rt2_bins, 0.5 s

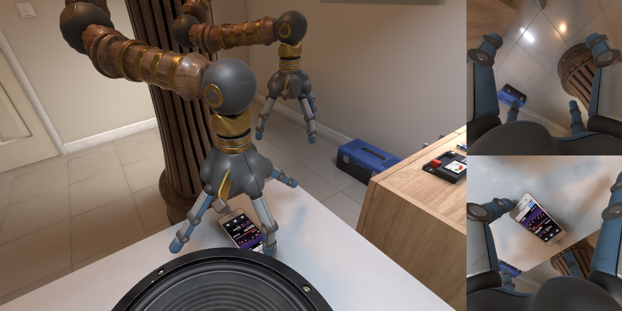R 820 -234 47, -1 0 -100, -100 -5 1, 160, tips 0 -89 179, 145 0 159, 0 90 179, -146 0 158. L 581 88 60, 0 0 -100, 0 -100 0, 195, tips 0 110 179, 110 0 179, 0 -110 179, -110 0 179. Camera 1152 -404 460, -74 37 -56, 50 86 -8

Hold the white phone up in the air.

0 136 128 109 128 128 128 54 128 131 128 128 128 128 128 126 128 127 128 127 128 128 128 128 128 128 0 128 128 128 128 128 128 128 128 128 128 128 128
